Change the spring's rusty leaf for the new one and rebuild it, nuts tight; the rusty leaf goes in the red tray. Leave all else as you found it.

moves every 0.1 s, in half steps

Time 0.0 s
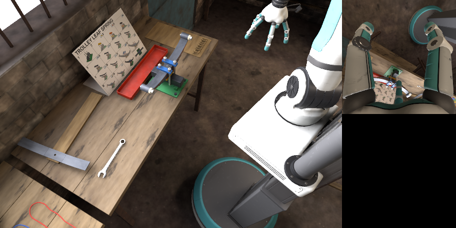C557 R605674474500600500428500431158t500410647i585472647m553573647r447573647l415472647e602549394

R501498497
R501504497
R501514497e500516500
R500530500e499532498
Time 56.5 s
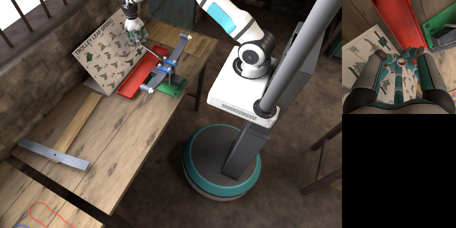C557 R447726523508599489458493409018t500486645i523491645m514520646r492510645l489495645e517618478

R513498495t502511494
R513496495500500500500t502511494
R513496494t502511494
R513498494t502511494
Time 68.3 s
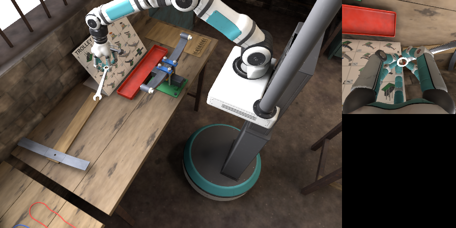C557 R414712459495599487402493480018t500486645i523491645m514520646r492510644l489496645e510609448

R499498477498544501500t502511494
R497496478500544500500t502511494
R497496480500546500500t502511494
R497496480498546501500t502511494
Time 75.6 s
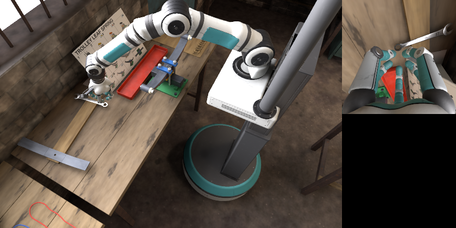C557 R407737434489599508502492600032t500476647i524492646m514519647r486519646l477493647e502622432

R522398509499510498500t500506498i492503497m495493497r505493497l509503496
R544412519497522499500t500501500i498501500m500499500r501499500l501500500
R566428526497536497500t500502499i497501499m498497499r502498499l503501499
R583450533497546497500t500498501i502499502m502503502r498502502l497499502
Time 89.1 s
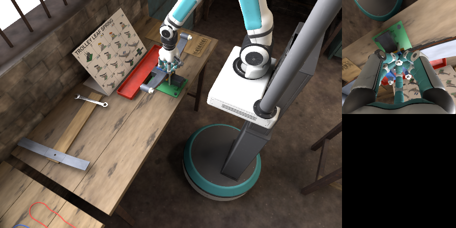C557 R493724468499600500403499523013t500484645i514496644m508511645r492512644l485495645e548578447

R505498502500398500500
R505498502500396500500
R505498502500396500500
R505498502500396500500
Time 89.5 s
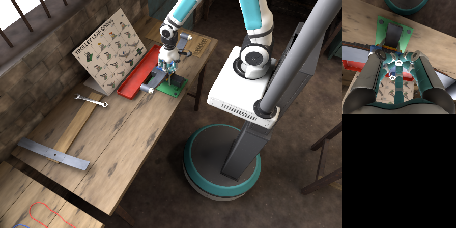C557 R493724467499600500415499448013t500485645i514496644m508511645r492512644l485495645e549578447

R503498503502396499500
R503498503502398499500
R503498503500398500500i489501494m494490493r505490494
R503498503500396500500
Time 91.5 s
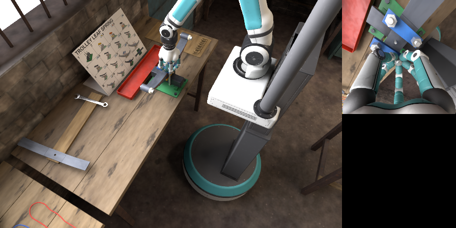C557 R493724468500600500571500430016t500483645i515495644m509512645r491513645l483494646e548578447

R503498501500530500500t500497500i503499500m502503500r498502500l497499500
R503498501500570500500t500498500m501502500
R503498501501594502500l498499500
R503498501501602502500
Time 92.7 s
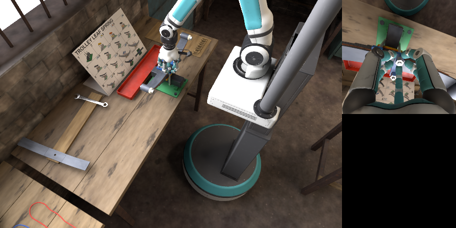C557 R493724468500600500406500466029t500477647i521493646m513518647r487518646l479493646e548578447

R503498501500602500500
R503498501501602502500
R504498501501602502500
R504498501498602501500
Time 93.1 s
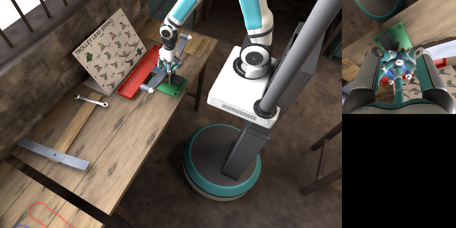C557 R493724468500600501409500542029t500477647i522493646m514518647r487518647l479493646e549578447

R503500501498602501500
R503500501500602500500
R503498501500602500500
R503498501500602500500
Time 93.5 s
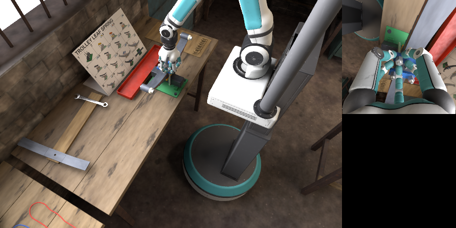C557 R493724468500600500465500594029t500477647i522493646m514518647r487518647l479493646e548578447

R503498501500602500500
R503498501500602500500
R503498501500602500500
R504498501500602500500
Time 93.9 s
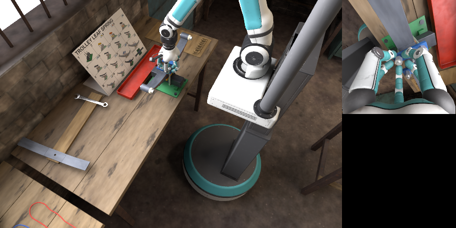C557 R493724468500600500541500591029t500477647i522493646m514518647r487518647l479493646e548578447

R504498501500602500500
R503498501500602500500
R502498499500600500500
R502498499502590499500
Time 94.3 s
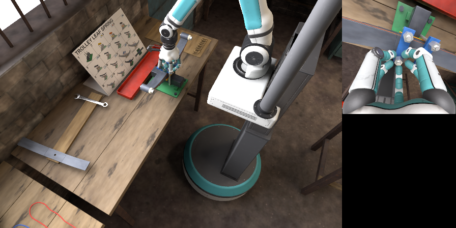C557 R493724468500600499593500536029t500477647i522493646m514518647r487518647l479493646e548578447

R503498501502572499500
R503498501501540502500
hold
hold
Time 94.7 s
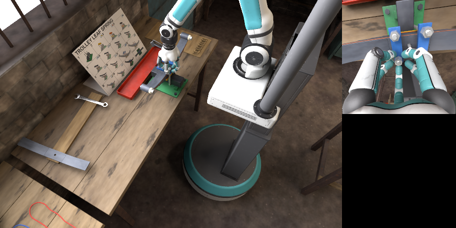C557 R493724468500600500600500503029t500477647i522493646m514518647r487518647l479493646e549578447

R504500501500498500500t500501500m499500500l501500500
R503500501500496500500t500504500i497501500m497497500r502497500l504501500
R503498501500496500500t500505500i496501500m497496500r503496500l505501500
R503498501500496500500t500505500m497496500l505501500
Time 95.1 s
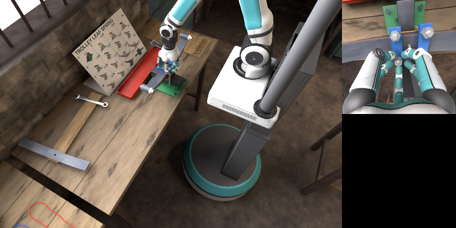C557 R493724468500600500600500505024t500480647i520494646m512517647r488516647l481494647e548578447

Rt500505500i496501500m497495500r503496500l505501500
R503498501500498500500i496501500l504501500
R503498501500496500500l500500499
R503498501500488500500t500502499i498501499m498497498r502497498l504502498
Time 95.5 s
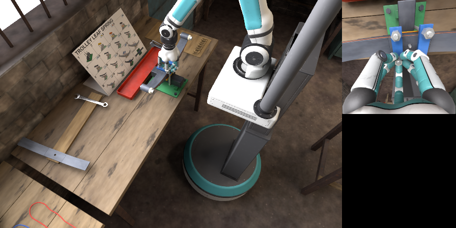C557 R493724468500600500600500508016t500484647i516495646m509512647r490514647l484494647e548578447

R504498501500454500500t500506497i494502496m495493495r506492495l510504495
R504498501500418500500t500507496i493502495r506492494l511504494
R503498501498400501500t500507496m495493495r506492495l511504494
R503498501498396501500t500509495i492502496m493492494r506491494l512505493
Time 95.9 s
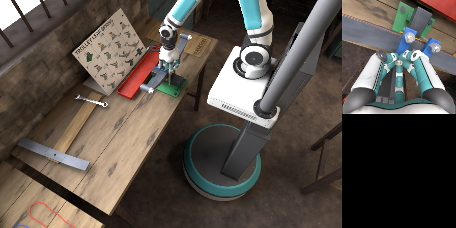C557 R493724468500600500582500557013t500485646i514496644m509511646r492512646l485494646e548578447

R504498501500396500500t500510495i491503495m492491493r506489493l514505492
R504496501500396500500t500510494i490503494r506488492l514506491
R504496501500398500500m492490493
R504498501500398500500
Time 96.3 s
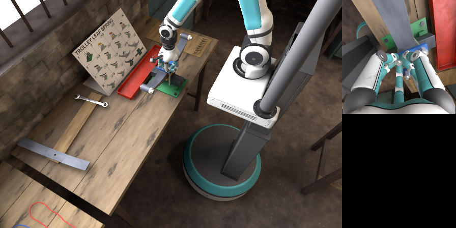C557 R493724468500600500517500598012t500485646i513496644m508511645r492512646l486494646e548578447

R504496501500396500500l514506492
R505496502500396500500
R505496502498396501500
R505496502498396501500
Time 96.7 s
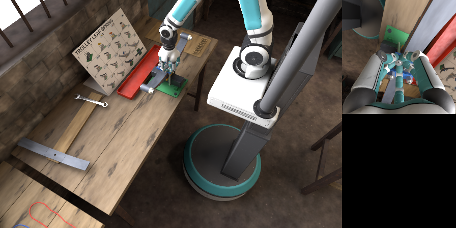C557 R493724468500600500442500582012t500485646i514496644m509511646r493512646l486495646e548578447

R505496502500396500500
R505496502500398500500
R505496502500398500500r504487493
R505496502500396500500
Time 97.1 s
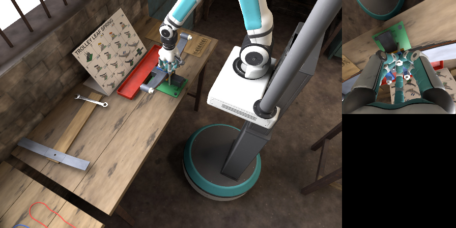C557 R493724468500600500401500517013t500485646i514496644m509511646r493512646l486495646e549578447

R505496502500396500500
R505496502500396500500
R505496502500396500500
R503496503500396500500
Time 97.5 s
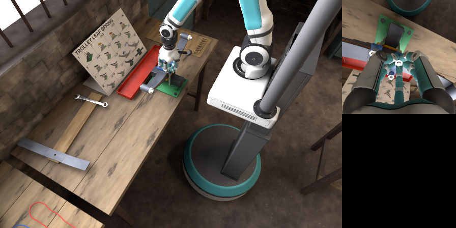C557 R493724467500600500419500441013t500486646i513496644m508511646r492512646l486495646e549578447

R503496503500398500500
R503496503501398502500
R503496503501396502500i491501495m492490493r505486492l514507491
R503496503500396500500
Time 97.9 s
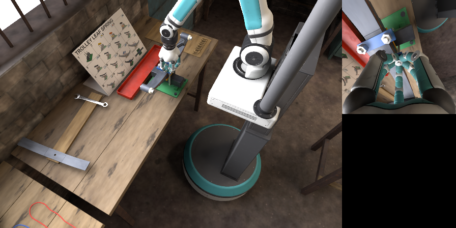C557 R493724468500600500485499401013t500486646i513496644m508511646r492512646l485495646e549578447

R503496503502396499500
R503496503500396500500
R503496503500404500500
R503496503500414500500
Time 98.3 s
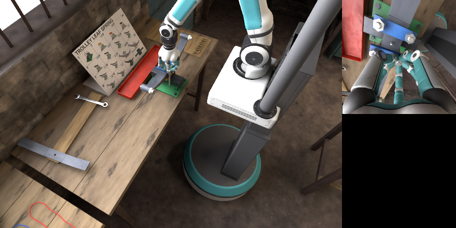C557 R493724468500600500558499418012t500486646i513496644m508511646r491512646l485495646e548578447

R503496501501440502500
R503498501501474502500
R503498501500494500500t500508496i494501497m494492495r504488493l512507492
Rt500507497i496500499m496494497r503490495l510506494
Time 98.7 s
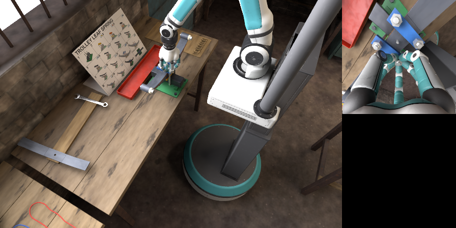C557 R493724468500600500578500437012t500485646i513496644m508511645r491512646l485495646e548578447

Rr503491495
Rt500503498i498500499m498497498r501495498l505503498
R503498501500502500500t500500499i500500499m500500499r500499500l501500500
R503498501500504500500r500500499l500499500
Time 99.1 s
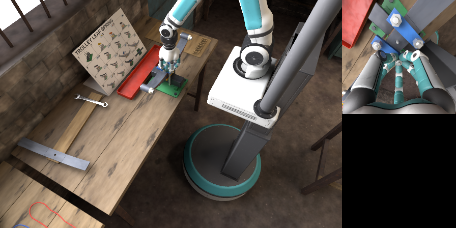C557 R493723468500600500577499436015t500484646i514496645m509512646r491513647l484494647e549578447

Rt500500499i501500499m500501499r500500499l500500499
R503498501500502500500t500499500m500501500r499500500l499500500
R503498501500504500500t500498500i502499500m501501500r499501500l498500500
R503498501501530502500t500494500i505498501m504505500r496504500l495499500
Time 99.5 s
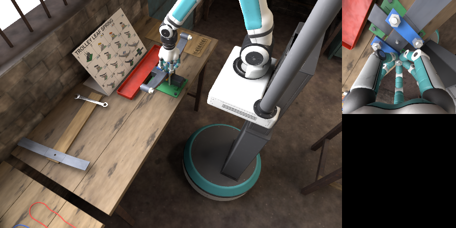C557 R493723468500600500574500432018t500483646i515495644m509513646r490515646l482494647e548578447

R503498501501570502500i507498501r495505499l495499499
R504498501500594500500i506498502m503505501r496505500l496499500
R504498501500602500500t500498501i503499502m502503501r498502501
R503498501500602500500
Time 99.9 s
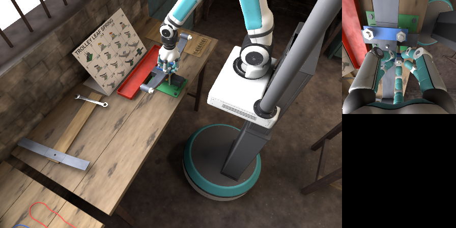C557 R493723468500600500512500401030t500477646i522493646m513518646r486519646l478493647e549578447

R503498501500602500500
R503500501500602500500
R503500501500602500500
R502498499500602500500
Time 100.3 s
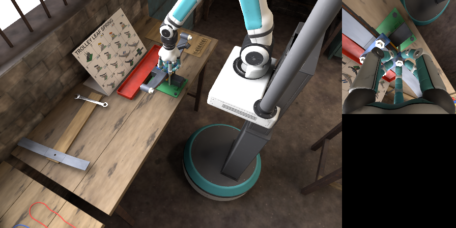C557 R493723468500600500439500421030t500477647i522493647m513518646r486519647l478493647e549578447

R502498499500602500500
R503498501500602500500
R503498501500602500500
R503498501500602500500
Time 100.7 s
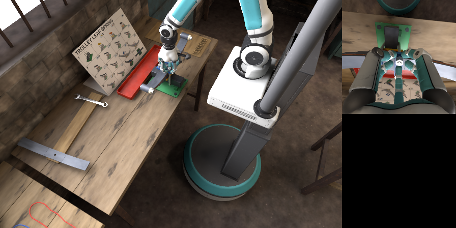C557 R493723468500600500401500487030t500477647i522493647m513518646r486519647l478493647e549578447

R504498501501602502500
R504498501501602502500
R503498501498602501500
R503498501498602501500
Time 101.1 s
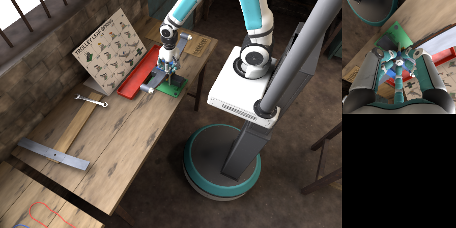C557 R493723468500600500420500561030t500477647i522493647m513518646r486519647l478493647e549578447

R503500501500602500500
R503498501500602500500
R503498501500602500500
R503498501500602500500
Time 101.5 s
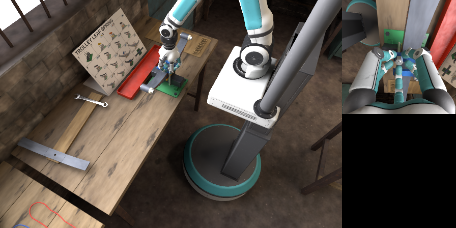C557 R493723468500600500486500599030t500477647i522493647m513518646r486519647l478493647e549578447

R504498501500602500500
R504498501500602500500
R503498501500602500500
R502498499500602500500
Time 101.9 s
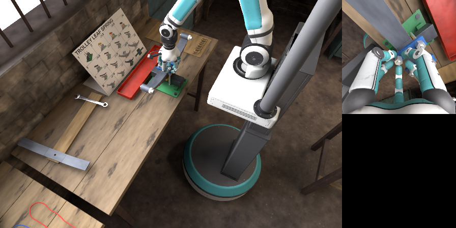C557 R493723468501600500560500580030t500477647i522493647m513518646r486519647l478493647e549578447

R502498499501602502500
R503500501501600502500
R504500501500590500500
R503498501500572500500
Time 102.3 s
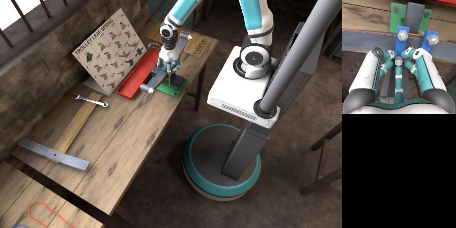C557 R493723468500600500598500522030t500477647i522493647m513518646r486519647l478493647e549578447

R503498501500540500500
R503498501
hold
hold
R503498501500498500500t500503500i498501500m499498500r502498500l503501500
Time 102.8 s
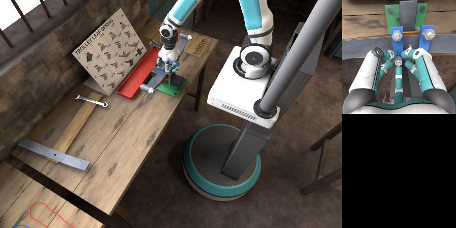C557 R493723468500600500599500511030t500477647i522493647m513518646r486519647l478493647e549578447

Rt500506500i495501500m498496500r504496500l505502500
R504498501500496500500m497496500r504496500l505502500
Rt500506500i495501500m497496500r504495500l506502500
R502498499500496500500i496502500m497496500
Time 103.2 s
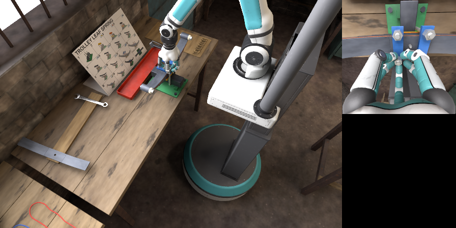C557 R493723468500600500599500513020t500483647i517494647m511515647r490515647l483495647e549578447

Rt500503498i496502498m498497498r503496497l505501497
R503500501500496500500t500506496i492503495m496494495r505493494l509503494
R504500501500490500500
R503496501500454500500m496495497r504493496
